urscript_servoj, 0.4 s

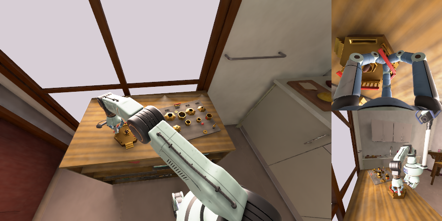R joints -42 68 41 5 69 27, 470 492 42, -13 8 -99, 97 23 -11, 1, tips 0 -8 130, 11 5 131, -5 2 131. Torso joints 307. Base. Head -6 50. Camera 47 202 715, 64 -7 -77, -11 -99 0
servoj([-0.7411, 1.1923, 0.7143, 0.0885, 1.2130, 0.4757])
rq_move(253)
set_thumb([0.000, -0.008, 0.130])
set_index([0.011, 0.005, 0.131])
set_middle([-0.005, 0.002, 0.131])
set_torso([0.307])
set_base([0.000, 0.000, 0.0000])
set_head([-0.1064, 0.8721])

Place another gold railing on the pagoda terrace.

servoj([-0.7408, 1.1970, 0.7121, 0.0886, 1.2100, 0.4750])
rq_move(255)
set_thumb([0.000, -0.002, 0.126])
set_index([0.000, 0.000, 0.123])
set_middle([0.006, -0.003, 0.121])
